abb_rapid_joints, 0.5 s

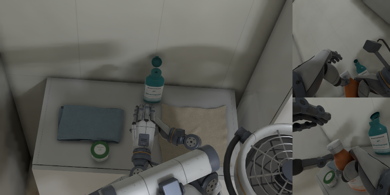R joints -23 13 33 122 86 -49 11, 394 -236 127, 48 81 -33, 88 -45 18, 9, tips 15 25 123, 19 50 124, 4 48 122, -12 51 121, -29 54 109. L joints 51 -2 -87 111 -34 -59 75, 353 -263 238, 59 -64 -50, -34 36 -87, 70, tips 15 -4 124, 21 -89 126, 4 -90 125, -12 -90 122, -28 -91 108. Torso joints 549. Camera -162 386 1625, 35 -42 -83, -69 -72 8
T_ROB_R: MoveAbsJ [-23.5,13.3,32.9,121.7,86.0,-49.1,11.0], vmax, fine, tool0;
T_ROB_R: g_MoveTo 9.4;
T_ROB_R: Set_thumb [15.1,24.6,122.7];
T_ROB_R: Set_index [19.0,50.2,123.6];
T_ROB_R: Set_middle [4.1,47.8,122.1];
T_ROB_R: Set_ring [-12.5,51.2,120.6];
T_ROB_R: Set_little [-28.6,54.1,109.5];
T_ROB_L: MoveAbsJ [51.3,-2.2,-87.0,111.0,-34.3,-59.2,75.4], vmax, fine, tool0;
T_ROB_L: g_MoveTo 70.3;
T_ROB_L: Set_thumb [14.8,-4.1,124.3];
T_ROB_L: Set_index [21.0,-89.1,125.7];
T_ROB_L: Set_middle [4.2,-89.6,125.3];
T_ROB_L: Set_ring [-12.3,-90.0,121.5];
T_ROB_L: Set_little [-28.0,-91.4,108.5];
Set_torso [548.7];

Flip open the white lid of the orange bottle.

T_ROB_R: MoveAbsJ [-23.6,13.4,32.9,121.9,85.8,-49.1,11.3], vmax, fine, tool0;
T_ROB_R: g_MoveTo 0.0;
T_ROB_R: Set_thumb [16.6,55.9,112.6];
T_ROB_R: Set_index [19.0,34.2,116.5];
T_ROB_R: Set_middle [4.3,45.4,120.8];
T_ROB_R: Set_ring [-11.5,47.2,118.6];
T_ROB_R: Set_little [-25.4,49.3,107.7];
T_ROB_L: MoveAbsJ [51.9,-2.7,-86.0,108.4,-33.8,-57.0,76.1], vmax, fine, tool0;
T_ROB_L: g_MoveTo 69.7;
T_ROB_L: Set_index [20.9,-89.2,125.7];
T_ROB_L: Set_middle [4.1,-89.0,125.5];
T_ROB_L: Set_ring [-12.4,-89.8,121.5];
T_ROB_L: Set_little [-28.0,-91.1,108.6];
